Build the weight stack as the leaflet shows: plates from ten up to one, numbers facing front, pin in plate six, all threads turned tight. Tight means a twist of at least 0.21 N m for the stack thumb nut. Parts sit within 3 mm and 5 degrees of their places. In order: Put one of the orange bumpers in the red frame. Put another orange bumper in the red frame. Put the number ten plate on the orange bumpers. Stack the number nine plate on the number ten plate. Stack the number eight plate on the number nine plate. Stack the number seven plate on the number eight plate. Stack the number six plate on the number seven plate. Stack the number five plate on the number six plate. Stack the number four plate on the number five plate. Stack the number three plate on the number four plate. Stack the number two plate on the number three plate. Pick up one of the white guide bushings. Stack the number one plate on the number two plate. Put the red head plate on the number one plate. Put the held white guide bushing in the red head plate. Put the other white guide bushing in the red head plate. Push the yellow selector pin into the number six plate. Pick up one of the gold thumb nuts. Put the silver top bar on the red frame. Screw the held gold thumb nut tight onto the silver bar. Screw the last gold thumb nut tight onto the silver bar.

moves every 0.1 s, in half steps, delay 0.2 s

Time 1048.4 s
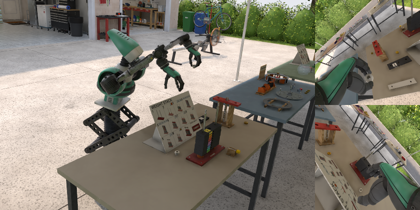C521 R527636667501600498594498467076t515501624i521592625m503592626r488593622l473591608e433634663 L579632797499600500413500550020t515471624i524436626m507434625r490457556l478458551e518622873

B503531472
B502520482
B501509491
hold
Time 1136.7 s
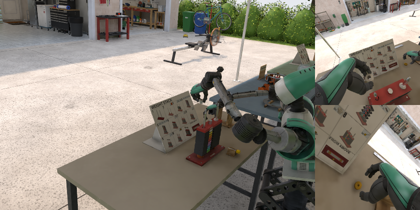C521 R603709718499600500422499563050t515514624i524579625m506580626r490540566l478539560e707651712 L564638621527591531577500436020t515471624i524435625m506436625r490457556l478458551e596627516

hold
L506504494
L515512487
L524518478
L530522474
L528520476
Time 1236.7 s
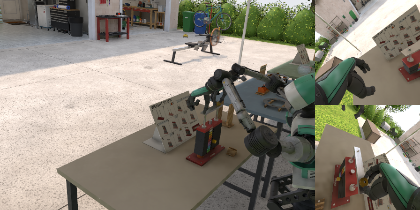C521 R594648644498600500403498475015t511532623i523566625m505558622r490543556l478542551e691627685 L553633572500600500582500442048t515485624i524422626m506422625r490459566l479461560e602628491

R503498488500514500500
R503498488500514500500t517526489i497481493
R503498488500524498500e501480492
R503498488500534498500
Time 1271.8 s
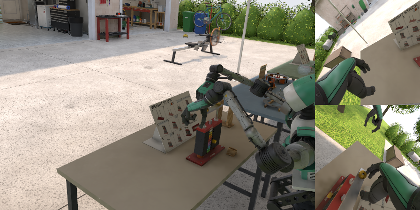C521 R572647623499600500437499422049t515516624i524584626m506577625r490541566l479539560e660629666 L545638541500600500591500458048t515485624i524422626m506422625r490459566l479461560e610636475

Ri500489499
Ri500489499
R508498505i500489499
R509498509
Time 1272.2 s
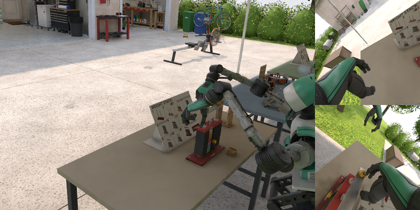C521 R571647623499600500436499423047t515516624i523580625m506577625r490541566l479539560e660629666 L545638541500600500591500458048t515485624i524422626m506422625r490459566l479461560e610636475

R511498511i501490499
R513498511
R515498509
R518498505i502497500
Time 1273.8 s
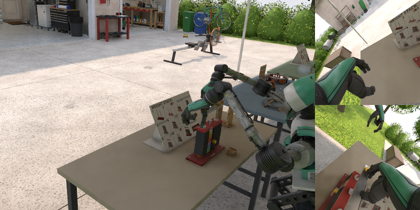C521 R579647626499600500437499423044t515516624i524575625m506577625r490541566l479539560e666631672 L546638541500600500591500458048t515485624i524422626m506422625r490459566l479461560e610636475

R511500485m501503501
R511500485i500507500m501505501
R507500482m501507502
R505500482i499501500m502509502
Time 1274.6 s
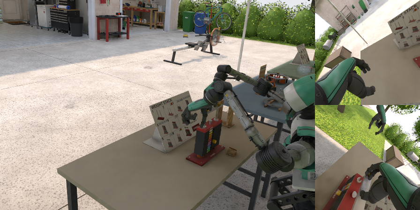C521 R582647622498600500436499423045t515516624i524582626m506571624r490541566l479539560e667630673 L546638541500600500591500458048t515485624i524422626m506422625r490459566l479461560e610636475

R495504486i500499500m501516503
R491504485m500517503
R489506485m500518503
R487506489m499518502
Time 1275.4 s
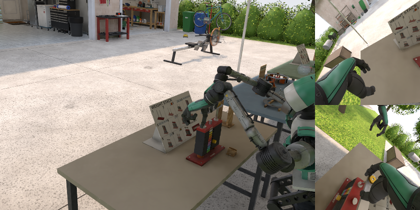C521 R581647617499600500437499422052t515516624i524578626m507589627r490541566l479539560e665630671 L546638541500600500591500458048t515485624i524422626m506422625r490459566l479461560e610636475

R490498497m500488499e493492489
R488498501m501489499
R488498505m501490499
R489500507m500491499
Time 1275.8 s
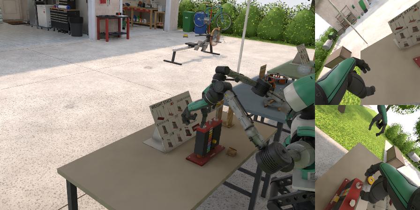C521 R579647616499600500437499422050t515516624i524578626m506585626r490541566l479539560e663630669 L546637541500600500591500458048t515485624i524422626m506422625r490459566l479461560e610636475

R489500509m499492498
R489500509m498492498
R489500511m498491498
R489500513m498491498
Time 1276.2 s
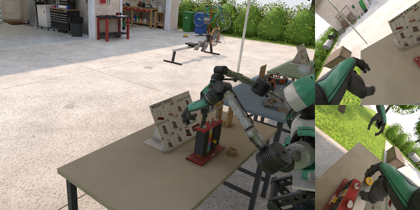C521 R577647616499600500437499422048t515516624i524578626m508581626r490541566l479539560e662629668 L546638541500600500591500458048t515485624i524422626m506422625r490459566l479461560e610636475

R493500514m499492498
R493500514
R495500514m500494498
R495500514i499497500
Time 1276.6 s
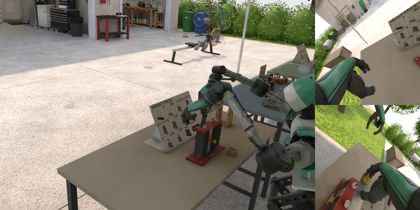C521 R574647618499600500437499422046t515516624i524579626m505577625r490541566l479539560e661629667 L545638541500600500591500458048t515485624i524422626m506422625r490459566l479461560e610636475

R497498514i499495499m501498499
R497500516m501500500
R497500518i499492499m501504501
R499500518i499491499m500505502
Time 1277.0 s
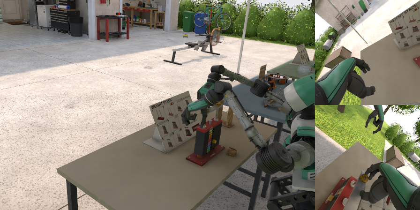C521 R573647620499600500437499422046t515516624i524582626m506571623r490541566l479539560e660630666 L545638541500600500591500458048t515485624i524422626m506422625r490459566l479461560e610636475

R501498516i499489499
R505498516i499488499m500503501
R507500519i499487499
R509500519i499486499
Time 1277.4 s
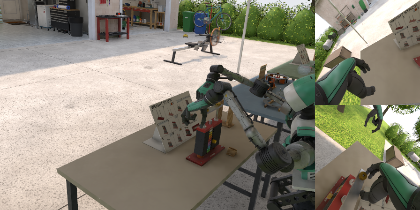C521 R572647622499600500437499422048t515516624i524583625m506576625r490541566l479539560e660630666 L545638541500600500591500458048t515485624i524422626m506422625r490459566l479461560e610636475

R511500519i499484499
R515498515i499484498
R519498509i500487498
R518498503i501498500
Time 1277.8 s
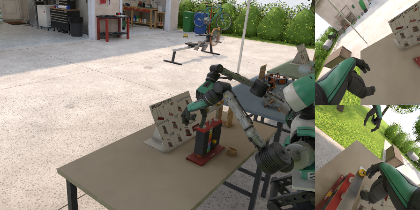C521 R572647625498600500436499423047t515516624i522579625m506577625r490541566l479539560e661630667 L545638541500600500591500458048t515485624i524422626m506422625r490459566l479461560e610636475

R514500503i501507501
R510502503i501510501
R510500501i501509501
R512500497i501508501
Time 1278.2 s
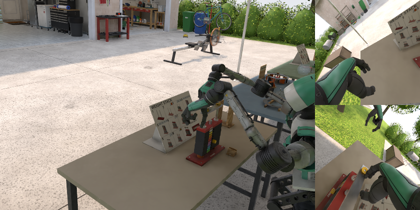C521 R576647626498600500437499423042t515516624i523570624m506577625r490541566l479539560e663631670 L546638541500600500591500458048t515485624i524422626m506422625r490459566l479461560e610636475

R515500493i501508501
R515500491i501508501e509496509
R513500491i502508501e508496507
R513500489e508496505
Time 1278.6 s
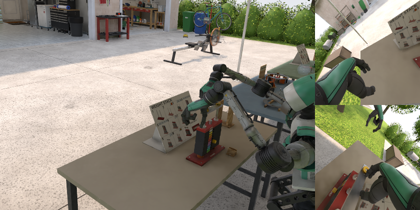C521 R578647627498600500436499423044t515516624i522574625m506577625r490541566l479539560e665631672 L545638542500600500591500458048t515485624i524422626m506422625r490459566l479461560e610636475

R511502489i503508501
R509500487
R509502487i502507500
R509500485
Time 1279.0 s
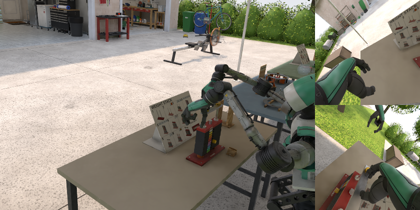C521 R580647626498600500436499423045t515516624i524577626m506577625r490541566l479539560e667630673 L546638541500600500591500458048t515485624i524422626m506422625r490459566l479461560e610636475

R509500483
R507500482i500504500
R505502482i499502500m502505502
R505504482i499496500m502507502
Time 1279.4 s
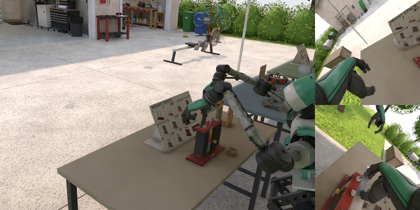C521 R582647624498600500436499423046t515516624i525581626m505574624r490541566l479539560e667630673 L546638541500600500591500458048t515485624i524422626m506422625r490459566l479461560e610636475

R505504482i499495499m502509502
R503504482i499495500m502511503
R499504480m502512503
R495504482m501513502
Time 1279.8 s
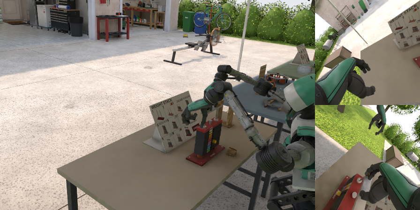C521 R583646622498600500436498423044t515516624i524579625m506571624r490541566l479539560e668630673 L546638542500600500591500458048t515485624i524422626m506422625r490459566l479461560e610636475

R493504483m501514503
R491506483m500516503
R489506483m500518504
R485504483m500520504
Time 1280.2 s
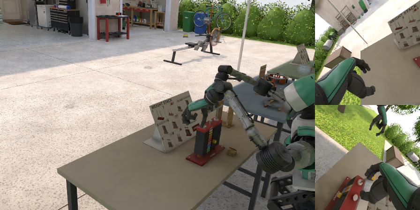C521 R583646619498600500436499423042t515516624i524577626m507570623r490541566l479539560e667630673 L546637541500600500591500458048t515485624i524422626m506422625r490459566l479461560e610636475

R498500498500500500500m500523504
Rm500526504
Rm500527503
R492502493m500525502
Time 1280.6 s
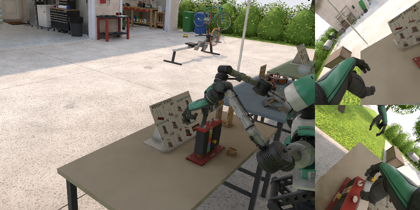C521 R583646619498600500436499423043t515516624i524577626m506571625r490541566l479539560e667630673 L546637541500600500591500458048t515485624i524422626m506422625r490459566l479461560e610636475

Rm500526502
Rm500526502
R492500493m500527501
R496490498m500528501
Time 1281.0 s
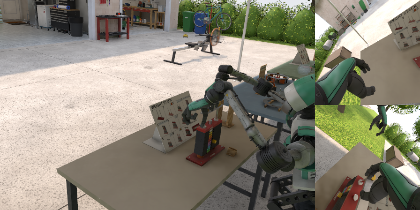C521 R584646620498600500436499423044t515516624i524577626m507573625r490541566l479539560e667630673 L546637542500600500591500458048t515485624i524422626m506422625r490459566l479461560e610636475

R498480502
R492474497m499526501
R480480493
R467492488m500488500
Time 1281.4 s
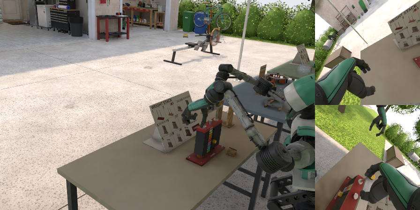C521 R584644620498600500436499423052t515516624i524577626m507590627r490541566l479539560e667630673 L546637541500600500591500458048t515485624i524422626m506422625r490459566l479461560e610636475

R457496487m500479500
R453498485m500479499
R455502485
R467508488
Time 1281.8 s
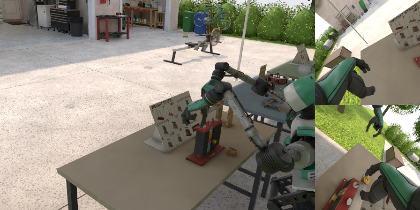C521 R576642617499600500437499423048t515516624i524577626m506582626r490541566l479539560e660628666 L546638541500600500591500458048t515485624i524422626m506422625r490459566l479461560e610636475

R480514493
R492520499
R500522500
R502514500e503500508
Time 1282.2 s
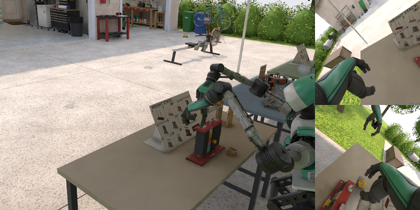C521 R571645616499600500437499423046t515516624i524577626m506578626r490541566l479539560e657629662 L545638541500600500591500458048t515485624i524422626m506422625r490459566l479461560e610636475

hold
hold
hold
hold
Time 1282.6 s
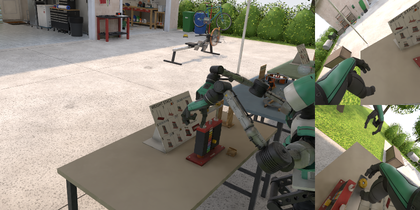C521 R571647616498600500436499423046t515516624i524577626m506578626r490541566l479539560e658629663 L546638541500600500591500458048t515485624i524422626m506422625r490459566l479461560e610636475

R500500502
hold
hold
hold
R500500502
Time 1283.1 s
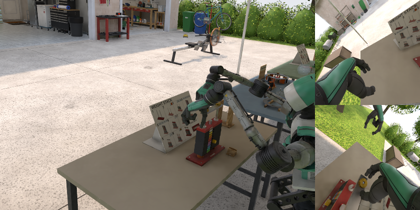C521 R571647616498600500436499423046t515516624i524577626m506578626r490541566l479539560e658629663 L546638541500600500591500458048t515485624i524422626m506422625r490459566l479461560e610636475

hold
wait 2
R508500497t500503501i500496500m500496500
R515502493500498498500t500508501i500490500m500490500
R512500495t500511501i500487500m500488500
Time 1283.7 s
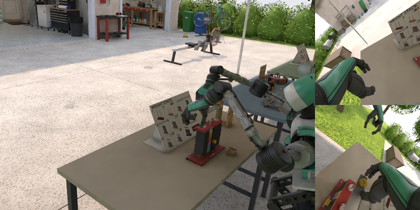C521 R571647616498600500436499423046t515516624i524577626m506578626r490541566l479539560e658629664 L545638541500600500591500458048t515485624i524422626m506422625r490459566l479461560e610636475

R506500496t500512500i500487500m500487500
Rt500511500i500493500m500494500
Rt500502499i500497499m500499499
Rt501515495i499492497m500494497r500500499l500500499
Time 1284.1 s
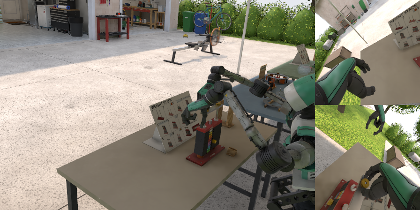C521 R572647615499600500437499422024t515526625i524565626m506565626r490541566l479539560e658629664 L546638541500600500591500458048t515485624i524422626m506422625r490459566l479461560e610636475

Rt503527490i498486495m500488494r500500497l501500497
Rt504533487i497482494m499484493
Rt504535485i497481493m499483493r500500497
Rt504536484i496480492m499483492r500500497l501501497
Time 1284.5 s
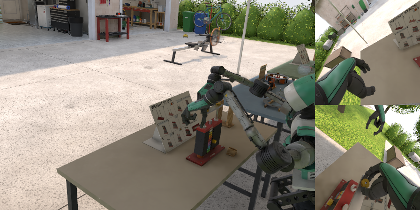C521 R572647615499600500437499422022t516528624i524564626m506565625r490541564l479539558e658630664 L545638541500600500591500458048t515485624i524422626m506422625r490459566l479461560e610636475

Rt503535485m500484493
Rt503534486i497481493m501485493r500500497
Rt503532486i498482493m501486493r500500497l500500498
Rt503531487i498482494m501487494l500500498
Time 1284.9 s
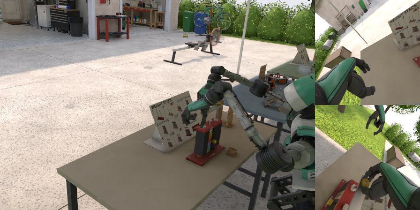C521 R573647615499600500437499422020t516529624i523564626m505564625r490541561l479540555e659630664 L546638541500600500591500458048t515485624i524422626m506422625r490459566l479461560e610636475

Rt502529488i496484494r499501497l500500498
Rt502528489m499488495l500501498
R502498500500500500500i497485495m499488495
R502498500500508500500t502528490r500501499l500501499
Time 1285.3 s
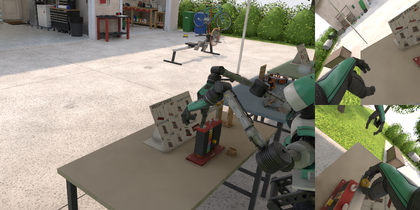C521 R572647615499600500437499422021t516528624i524564626m506564625r490541558l479540552e658630664 L545638541500600500591500458048t515485624i524422626m506422625r490459566l479461560e610636475

R500498500500524500500r500502499
R500498500500534500500l500501500
R500498500500538500500
R500498500500540500500e519480509
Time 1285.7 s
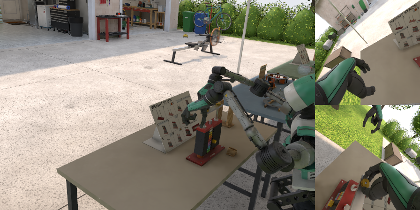C521 R573647615499600500429499429021t514528624i525564625m506564625r490542556l478541551e659629665 L545638541500600500591500458048t515485624i524422626m506422625r490459566l479461560e610636475

R500498500500540502500
R500498502500540502500t508527490
R500498502500540500500
R498498502500540500500t511526491i496488496e511470493
